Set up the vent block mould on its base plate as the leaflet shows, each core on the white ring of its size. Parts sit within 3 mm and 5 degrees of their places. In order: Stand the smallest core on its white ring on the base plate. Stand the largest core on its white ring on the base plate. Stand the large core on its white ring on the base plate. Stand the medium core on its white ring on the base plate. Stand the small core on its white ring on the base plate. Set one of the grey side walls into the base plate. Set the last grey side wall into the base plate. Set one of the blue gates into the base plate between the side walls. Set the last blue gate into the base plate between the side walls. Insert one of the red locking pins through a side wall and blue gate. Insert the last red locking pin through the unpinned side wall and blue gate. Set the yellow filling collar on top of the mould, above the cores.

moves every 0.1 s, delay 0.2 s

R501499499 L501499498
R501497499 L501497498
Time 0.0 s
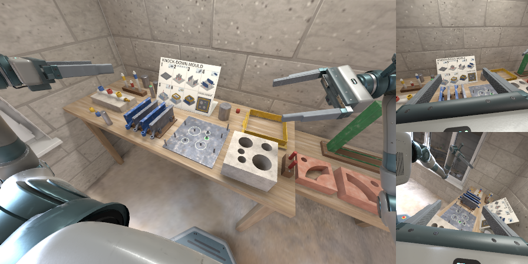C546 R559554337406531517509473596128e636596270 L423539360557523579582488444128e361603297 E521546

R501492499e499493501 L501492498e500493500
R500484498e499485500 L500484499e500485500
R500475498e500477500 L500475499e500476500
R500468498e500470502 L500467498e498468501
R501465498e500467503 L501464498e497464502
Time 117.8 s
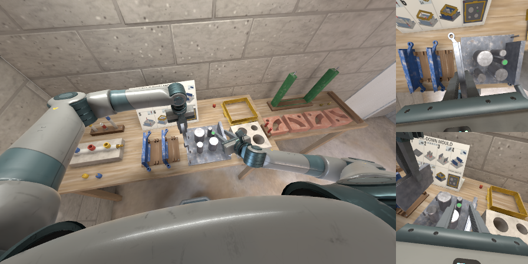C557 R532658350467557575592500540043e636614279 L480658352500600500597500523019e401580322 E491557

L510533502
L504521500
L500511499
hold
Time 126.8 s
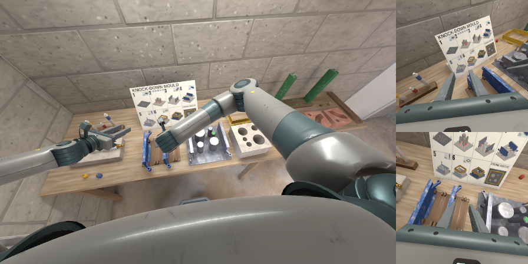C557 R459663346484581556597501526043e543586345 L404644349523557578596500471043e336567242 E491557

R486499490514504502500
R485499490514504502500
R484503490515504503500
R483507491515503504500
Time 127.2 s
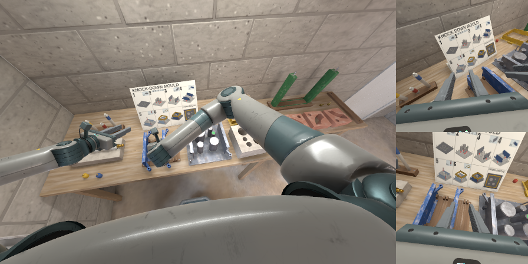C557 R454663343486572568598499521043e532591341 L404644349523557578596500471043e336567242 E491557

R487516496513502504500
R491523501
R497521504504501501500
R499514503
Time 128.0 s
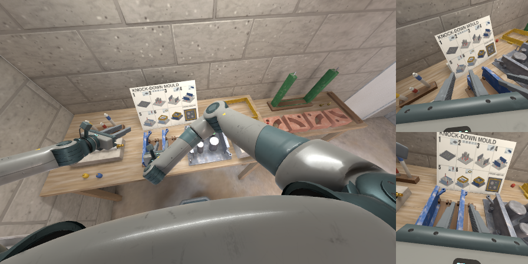C557 R448671342487557581599500516043e521600332 L404644349523558578596500471043e336567242 E491557

hold
R501499500
hold
R501499500
R502499500 L502499500
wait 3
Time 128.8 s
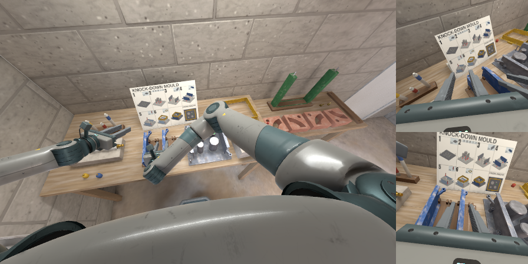C557 R448672342487557581599500516043e521600332 L404644349523557578596500471043e336567242 E491557

L502499499
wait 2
R500505504
R500511508
R500519514
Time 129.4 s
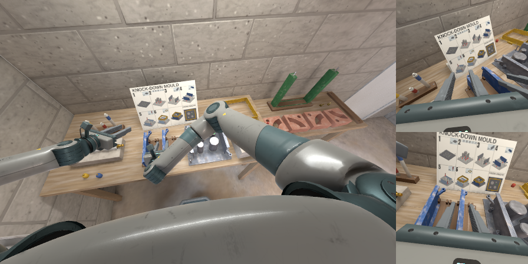C557 R448672342487557581599500516043e521600332 L404644349523557578596500471043e336567242 E491557

R499523516
R499522515
R499518512
R500511507500499501500
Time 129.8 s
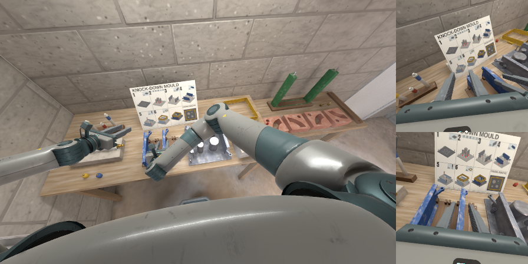C557 R448677346487557581599500516043e522602331 L404644349523558578596500471043e336567242 E491557

R500506504
hold
hold
hold
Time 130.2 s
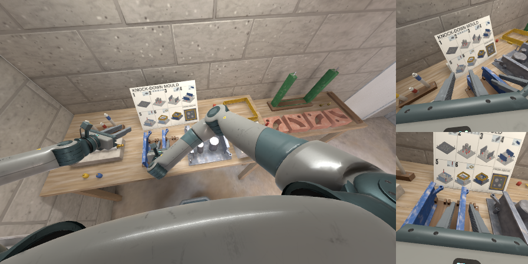C557 R447682349486557581599500516043e523604330 L404644349523557578596500471043e336567242 E491557

R501499499500500500460
R501499499500500500460
R501499499500500500460
R501499499500500500482
hold
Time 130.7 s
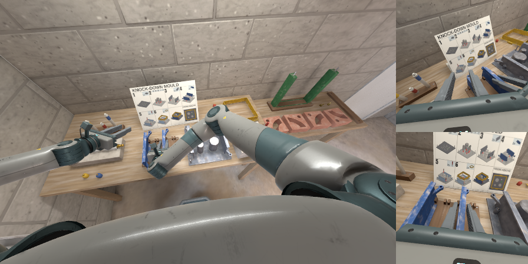C557 R447682349486557581599500516018e523604330 L404644349523557578596500471043e336567242 E491557

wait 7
R501491498
R501481498
R502466499
R503451501
R508438503
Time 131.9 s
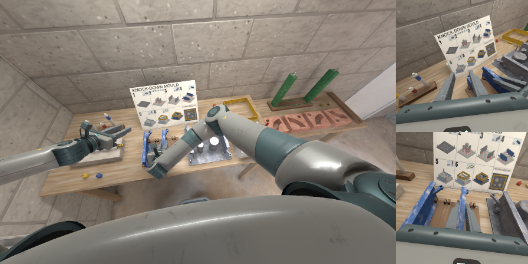C557 R447682349487557581599500516019e523603330 L404644349523558578596500471043e336567242 E491557

R514431507 L502499498500499500500
R523430515502499500500 L506505495500498500500
R531435521502496501500e536453531 L511512491500495500500
R536447526502490501500e551450532 L517523486500490500500
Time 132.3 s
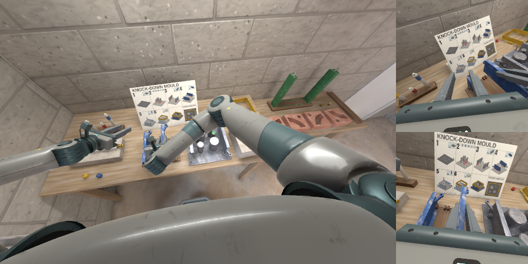C557 R449665349487558580599500517019e526595336 L405644349523557578596500472043e336567242 E491557

R537459527501483501500 L522531482500485500500
R535471525501478500500 L525536479500481500500e518546528
R533479522501476500500 L525538479501478500500
R530484519501475500500 L525539479501477500500
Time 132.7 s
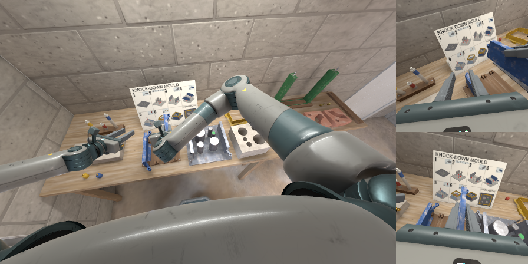C557 R458648356479558579597501525019e540580346 L408650346517558580598500480043e338573245 E491557

R528488517501475500500 L523540479501478500500
R526491515501474500500 L521537482500481500500
R525493514500474500500 L517532486500486500500
R525494513500474499500e569476491 L512522492500491500500
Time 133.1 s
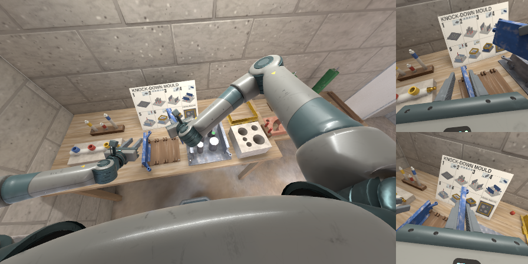C557 R467643363458557571586501551019e562567351 L415662340498557582600500503043e345591253 E491557

R525495513501475499500e566481488 L506513496
R525496513501475500500
R525496513501475500500 L501501499
R526496512501474500500
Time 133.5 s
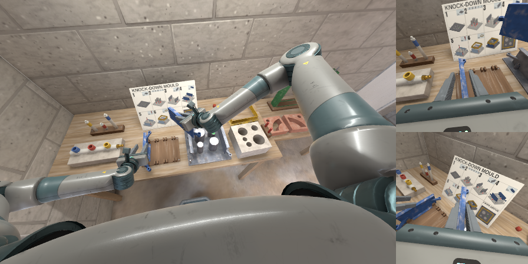C557 R474642368440558555568501573019e584558349 L419671337488557581599499515043e352603257 E491557

R527496512501475500500
R528497513501475500500
R528497513501475500500
R529497514501475500500
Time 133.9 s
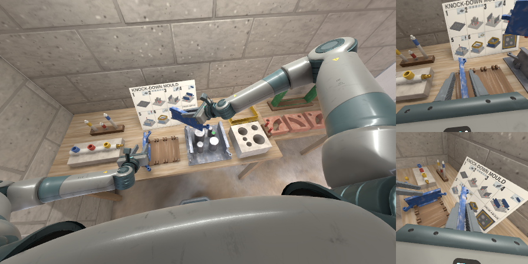C557 R481642372426557536545501589019e599553344 L419671337487557581599499516043e352603257 E491557

R531497514501475500500
R534497515501475500500
R535498516501476500500
R534502515501478500500
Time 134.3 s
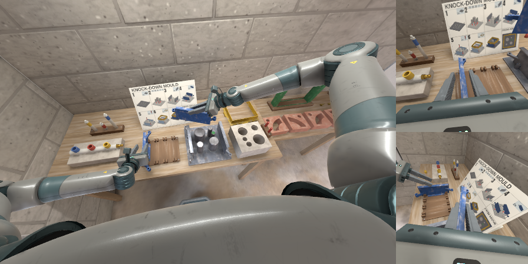C557 R489642377419557514518501598019e608554340 L419671337487557581599499516043e352603257 E491557

R531508514501481500500
R524526510500486500500
R517544507500491500500
R510560503500495500500
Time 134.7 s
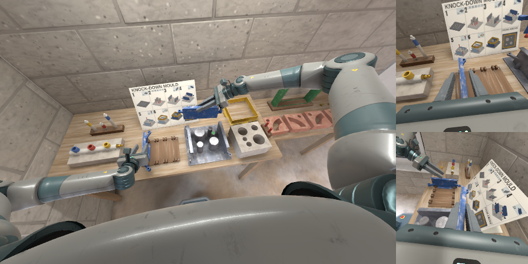C557 R500643382418557493492500600019e610560338 L419671337487557581599500516043e352603257 E491557

R506565502
R503558500e475546499
R502545499e479536498
R501528498e484523500
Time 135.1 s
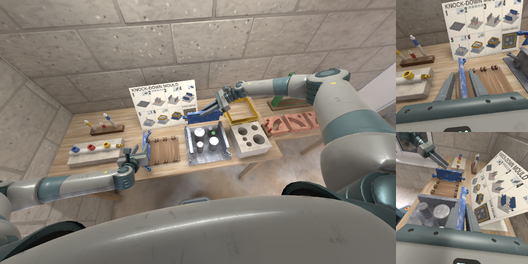C558 R504659384419557486483500599019e605574338 L419671337487557581599500516043e352603257 E491557

R501514498e490513500
Re493505502
hold
hold
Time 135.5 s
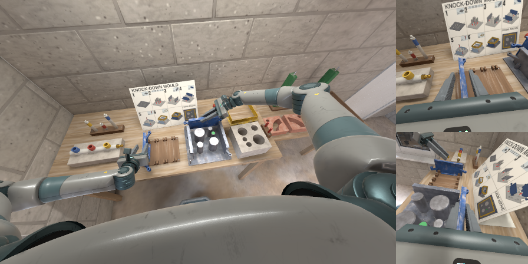C558 R504673384419557486483500599019e600584337 L419671337487557581599500516043e352603257 E491557

hold
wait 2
R501496498500500501500
R500495498 L499499498
hold
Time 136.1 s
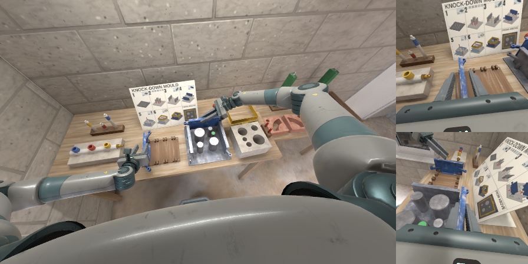C558 R504673384419557486483500599019e600584337 L419672337487557581599499516043e352603257 E491557

hold
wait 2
R501497497
R501497495500500499500
R501497494
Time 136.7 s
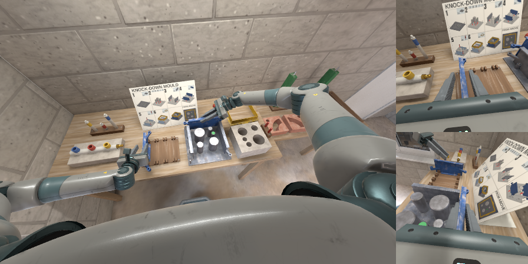C558 R504673384419557486483500599019e600584337 L419672337487557581599499516043e352603257 E491557

hold
R501497497
R501499498
R501502498
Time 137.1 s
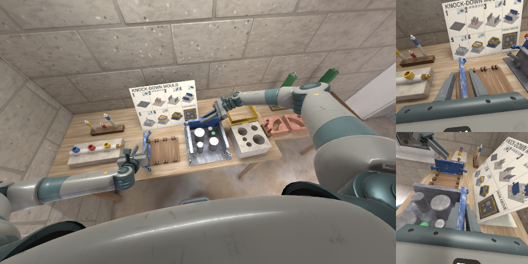C557 R504673383420558487484500599019e600583337 L419672337487557581599500516043e352603257 E491557

R501504498
R500505498
R501505498
R501504498
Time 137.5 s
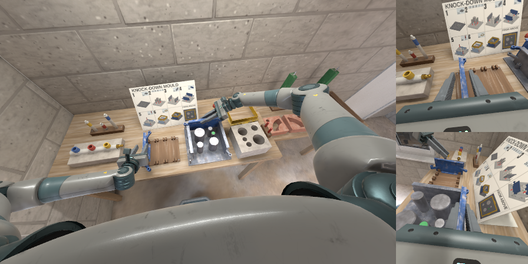C558 R504675383419558487484500599019e600584337 L419672337487557581599500516043e352603257 E491557

R501504498
R501504498
R501505498
R501505498
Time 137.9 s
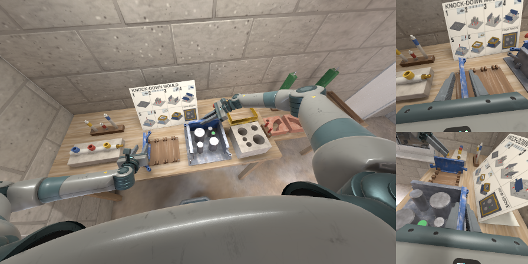C558 R504677383419558487484500599019e599586337 L419672337487557581599500516043e352603257 E491557

R500504498
R500504498
R500504498
R501504498
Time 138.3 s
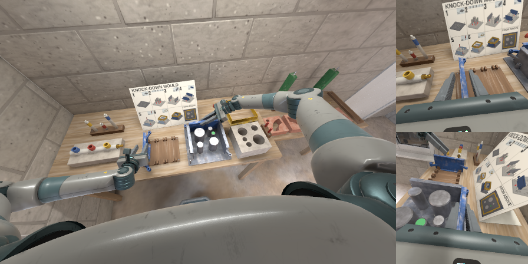C558 R504680383419558487484500599019e598588336 L419672337487557581599500516043e352603257 E491557

R501504498
R501503498
hold
R501496498
